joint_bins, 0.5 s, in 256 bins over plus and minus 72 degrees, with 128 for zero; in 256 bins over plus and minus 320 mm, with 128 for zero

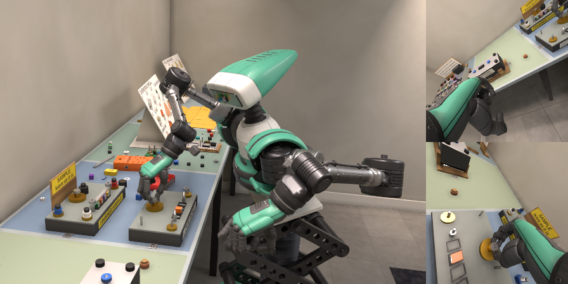R joints 138 11 -104 113 76 -65 86, 449 125 77, 1 0 -100, 92 38 1, 10, tips 7 34 123, 24 60 125, 6 58 124, -10 42 56, -22 42 51. L joints 96 136 -63 105 126 -74 -36, 284 580 167, 1 0 -100, -99 16 -1, 23, tips 16 -20 107, 17 -73 108, 6 -43 74, -10 -40 66, -22 -39 60. Torso joints 115. Base. Camera 509 1290 663, -19 -93 -33, -98 18 5

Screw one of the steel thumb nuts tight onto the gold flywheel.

128 129 128 128 129 128 127 51 126 122 129 129 133 129 128 132 129 128 128 128 128 128 128 128 128 128 128 128 128 128 61 128 128 128 128 128 128 128 128 128 128 128 128 128 128 128 128 128 128 128
